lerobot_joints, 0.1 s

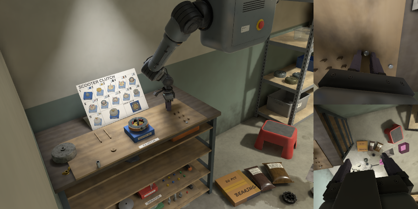R joints -46 124 18 98 -55 18 123, 453 -485 380, 0 0 -100, 0 -100 0, 94. L joints 34 16 -67 59 -58 -44 -1, 422 105 27, 0 0 -100, 94 -34 0, 27. Torso joints 669. Base. Camera -776 904 899, 74 -44 -50, -54 -84 -7
{"right_j1.pos": -45.7, "right_j2.pos": 123.8, "right_j3.pos": 18.4, "right_j4.pos": 98.1, "right_j5.pos": -55.0, "right_j6.pos": 18.3, "right_j7.pos": 122.8, "right_grip.pos": 100, "left_j1.pos": 34.4, "left_j2.pos": 15.7, "left_j3.pos": -66.6, "left_j4.pos": 59.5, "left_j5.pos": -57.5, "left_j6.pos": -44.2, "left_j7.pos": -1.4, "left_grip.pos": 29, "t1.pos": 669.1, "forward.pos": 0.0, "left.pos": 0.0, "turn_left.pos": 0.0}

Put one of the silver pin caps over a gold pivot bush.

{"right_j1.pos": -45.7, "right_j2.pos": 123.8, "right_j3.pos": 18.5, "right_j4.pos": 98.1, "right_j5.pos": -55.0, "right_j6.pos": 18.3, "right_j7.pos": 122.8, "right_grip.pos": 100, "left_j1.pos": 34.4, "left_j2.pos": 15.7, "left_j3.pos": -66.6, "left_j4.pos": 59.2, "left_j5.pos": -57.4, "left_j6.pos": -44.0, "left_j7.pos": -1.6, "left_grip.pos": 0, "t1.pos": 669.0, "forward.pos": 0.0, "left.pos": 0.1, "turn_left.pos": 0.0}
